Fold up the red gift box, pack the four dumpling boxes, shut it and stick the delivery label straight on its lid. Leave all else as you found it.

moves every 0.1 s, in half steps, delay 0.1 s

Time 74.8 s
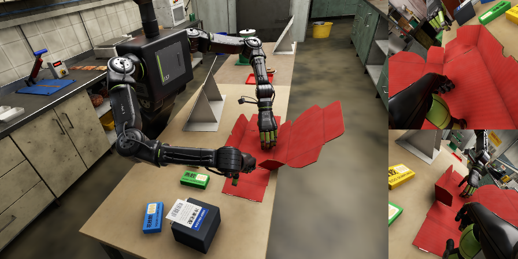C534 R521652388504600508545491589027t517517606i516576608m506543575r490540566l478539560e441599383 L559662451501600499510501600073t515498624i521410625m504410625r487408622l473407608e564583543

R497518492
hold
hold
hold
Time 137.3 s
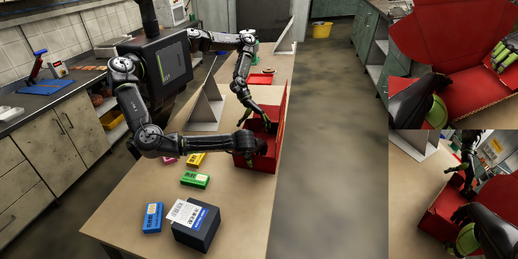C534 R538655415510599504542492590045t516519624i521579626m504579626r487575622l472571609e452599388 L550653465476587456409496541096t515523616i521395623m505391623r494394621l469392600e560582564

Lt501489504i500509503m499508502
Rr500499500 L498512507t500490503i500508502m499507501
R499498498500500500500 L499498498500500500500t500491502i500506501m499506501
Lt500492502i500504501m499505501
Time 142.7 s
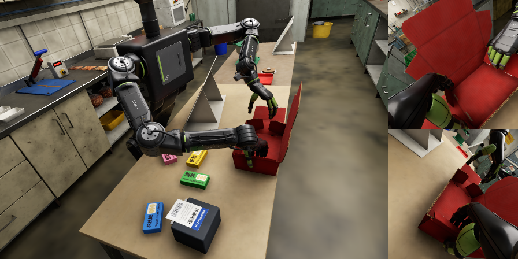C534 R538656414507600497542499591039t515518624i521572625m504573625r487570622l472570609e454598388 L559635468487598485421499561085t515503624i521403626m504402625r488400621l472403606e564563560

L528518501515492486500
Ri500499500 L517530502508494491500m500501500
L506522501505496496500
Rr500499500
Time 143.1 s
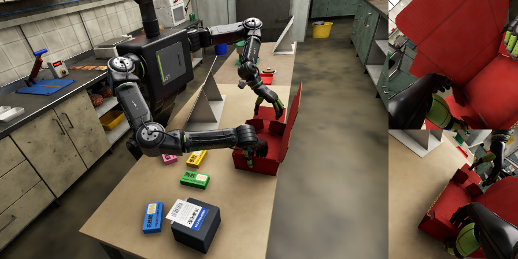C534 R538656414507600498542499591039t515518624i521572625m504573625r487569622l472570609e454598388 L567640469498600498416500555083t515502624i521405625m504404625r488404621l472403606e565562552

L497498500
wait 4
L497496500
hold
hold
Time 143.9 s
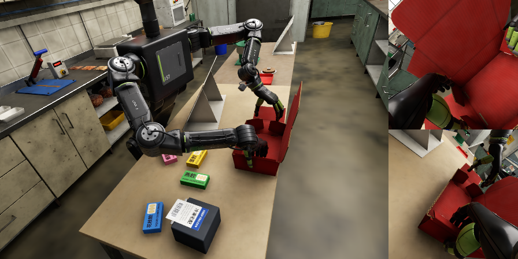C534 R538656414507600497542500591039t515518624i521572625m504573625r487569622l472570609e454598388 L567641469499600499416500554083t515502624i521405625m504404625r488404621l472403606e566563552

hold
L494506502
L490514503499498498500
L492514503
L496512501
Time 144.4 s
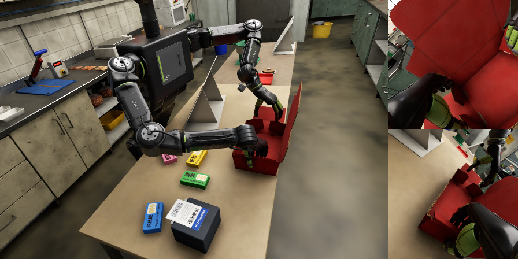C534 R538656414507600497542500591039t515518624i521572625m504573625r487569622l472570609e454598388 L566642470499600499415500553083t515502624i521405625m504404625r488404621l472403606e566564552

L497510500
L496512501
hold
Rm501498499r500498499 Lt500499500
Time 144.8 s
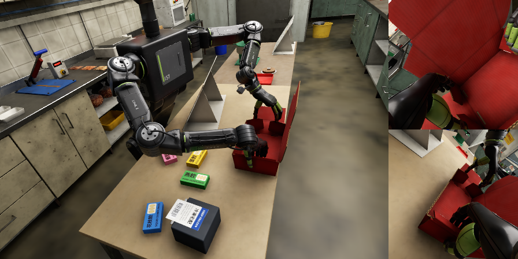C534 R538656414507600497542500591039t515518624i521572625m504573625r487569622l472570609e454598388 L566644470500600498415501553082t515503624i521405625m504406625r488404621l472403606e566565551

Lm500498501
hold
Rr501500500 Lt500493500i500506500m500505501r500506500l500509504
L496510498t500489500i500510500
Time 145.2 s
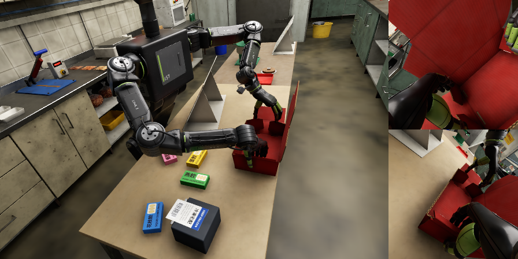C534 R538656414507600497542500591039t515518624i521572625m504573625r487569621l472570609e454598388 L566644470500600498415501553082t515503624i521405625m504406625r488404621l472403606e566565551

L495512496t500494500i500505500m500505500r500506500
L496512495t500492501i500504500m500505500r500506500
Rr499500500 L498514497t501492501i500502500m500505500
L496514495500502497500
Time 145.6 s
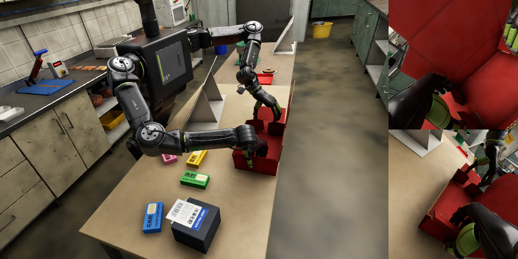C534 R538656414507600497543500591039t515519624i521573625m504573625r488569621l472570609e454598388 L566644469499600498415500553074t514501624i521412625m504410625r488410621l472412610e566565550

L495514496t501492501
Rr500499500 L495516496
L495516496
Rt501502500 Ll500498499
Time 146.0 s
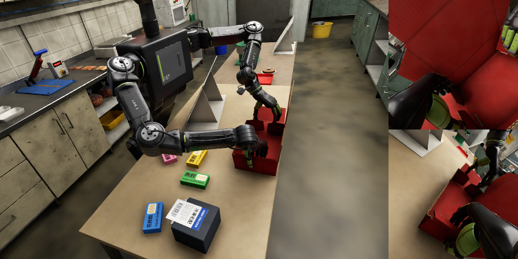C534 R538656414507600497543500591039t515519624i521573625m504573625r487570621l472570609e454598388 L565644467499600499416499554071t513501624i521414625m504415625r488414621l472412610e566566548

L497518502t502490501i500504500m500502500
Lt503476500i500511499m500506499
Lt504463497i500517498m500509498l500498500
Lt504463497m500507499
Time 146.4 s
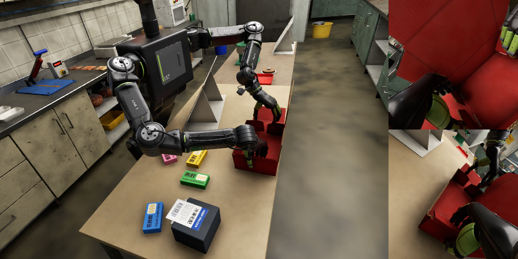C534 R538656413507600497543500591039t515519624i521573625m504573625r487569622l472570609e454598388 L565644466498600499416499554070t513501624i521416625m504415625r488414621l473413610e566566548

Lt501494500i500490501m500495501l499497499
R498500501t500504499i500494499m500495500l500496500 Lt500516501l499499500
Rt499504500 Lt499521502l500501500
Rt499505500 L496494501
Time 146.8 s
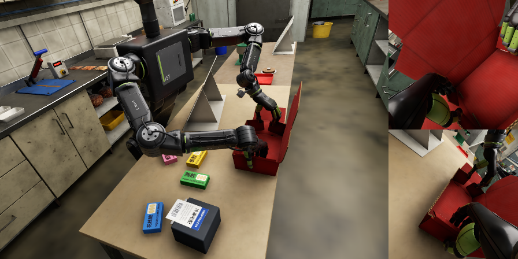C534 R538656413506600497542500591037t516520624i521572625m505571624r487569621l472569609e454598388 L565647467499600499416500554050t515483624i521419626m504417625r488414621l472410609e566567547

Rt500507500i500495500r500499500l500498500 Lt500502500l500501500
Rt501509499m500496500
Rt501511498i500494499m500495499l500498500
Rt501513498i499493499m500494499r500499500l500498500
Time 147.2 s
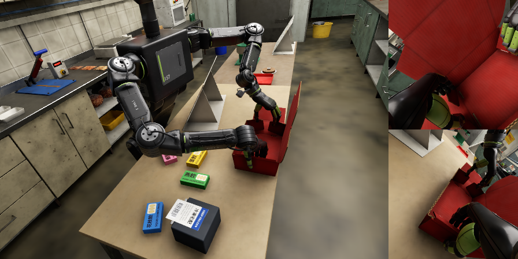C534 R538656413506600497543500590035t515519624i521569625m504570625r487568621l472566609e453598388 L565646467500600499416501554061t515491625i521415626m504415625r488414621l472412609e566567548

R498498501t501514497i499492498 L499496498500502497500
Rt501515497m500494498r500499500 L497494500l500501500
Rt501516496i500491498m500493498r500498500l500499500 L497496500500500497500
Rt501517496i500491498
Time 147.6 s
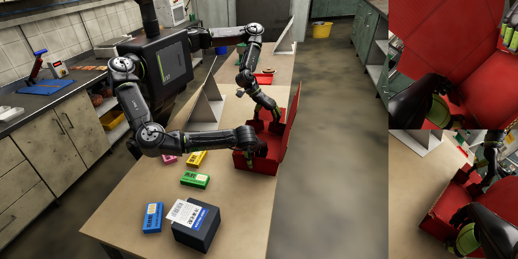C534 R537656413506600497542500591032t515521624i521568625m504569626r487567621l472564609e453598388 L565646467501600499416501555061t515491624i521415626m504415625r488414621l472412609e566567547

hold
Rt501518496i500490498m500492498r500498500
Rt501519496i500489498
Rt502521495i499488497m500491497r500497499l500499500 Lt500503500i500498500m500497500r500498500l500498500
